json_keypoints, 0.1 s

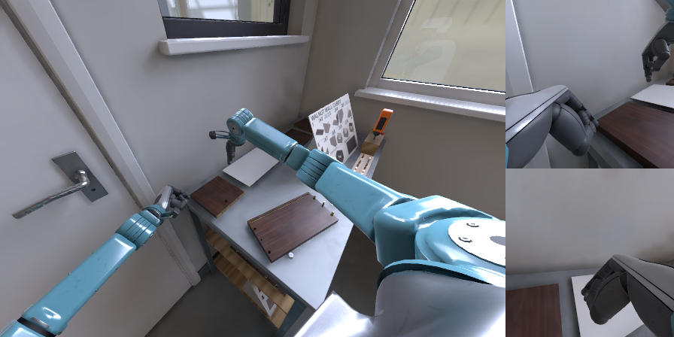R 688 -296 872, -7 24 -97, 87 -45 -17, 0, tips 21 45 80, 17 48 125, 7 43 74. L 655 -90 814, 19 -68 -71, -95 6 -32, 0, tips 21 -44 80, 17 -48 125, 6 -43 74. Base. Head -35 39. Camera 169 -49 1300, 63 -45 -63, -58 -82 0
{"right": {"points": [696.2, -324.6, 987.8, 679.0, -291.7, 873.3, 696.5, -300.8, 869.8], "thumb": [21.0, 44.5, 80.4], "index": [17.1, 48.1, 124.6], "middle": [6.5, 43.2, 74.3]}, "left": {"points": [631.9, -8.9, 899.0, 645.7, -89.5, 810.6, 664.7, -90.6, 816.9], "thumb": [21.3, -43.8, 80.3], "index": [17.2, -47.9, 124.6], "middle": [6.4, -43.3, 74.5]}, "base": [0.0, 0.0, 0.000], "head": [-0.613, 0.684]}

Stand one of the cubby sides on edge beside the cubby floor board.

{"right": {"points": [709.8, -302.3, 956.9, 692.6, -268.2, 842.7, 709.7, -277.8, 839.0], "thumb": [20.9, 44.6, 80.2], "index": [17.0, 47.9, 124.7], "middle": [6.5, 43.2, 74.2]}, "left": {"points": [631.6, -8.9, 899.4, 645.5, -89.5, 811.0, 664.5, -90.7, 817.3], "thumb": [21.9, -44.5, 80.9], "index": [17.1, -47.9, 124.8], "middle": [6.2, -43.2, 74.7]}, "base": [-0.2, -0.1, 0.000]}
